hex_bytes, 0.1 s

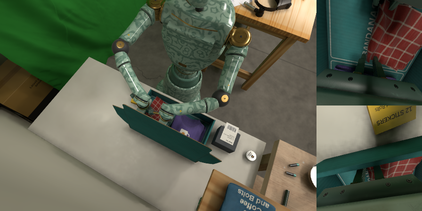R -59 1061 400, 4 100 -2, 48 0 88, 22. L 56 1062 338, -4 100 2, 47 0 88, 22. Base. Camera 1864, 2 92 39, 100 -2 0

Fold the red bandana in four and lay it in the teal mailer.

7FE7F27FB800800800CD58007F37FB800800800CDA800800800
